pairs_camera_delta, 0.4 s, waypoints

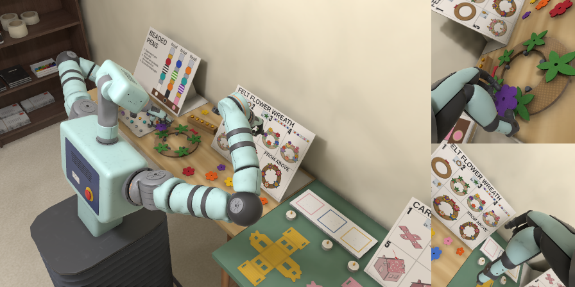R 117 -15 1360, 0 75 66, 77 -43 48, 61, tips 13 -11 103, 13 89 104, 5 37 63. L -243 -70 1894, 3 75 66, -100 3 2, 25, tips 13 -14 90, 13 -66 92, 5 -36 58. Base. Camera 1253, 0 -75 -66

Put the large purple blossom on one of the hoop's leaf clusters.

R: position x=+0 y=+0 z=+0 grip=-1 thumb thumb_x=+0 thumb_y=+0 thumb_z=+0 index index_x=+1 index_y=+0 index_z=+0 middle middle_x=+0 middle_y=+0 middle_z=+0 | L: position x=+1 y=+13 z=+8 rotation rx=+0.5 ry=-0.1 rz=-0.7 grip=-1 thumb thumb_x=+0 thumb_y=-1 thumb_z=+0 index index_x=+0 index_y=+1 index_z=-1 middle middle_x=+0 middle_y=+0 middle_z=+0 | base forward=+0 left=+0 turn_left=+0.0
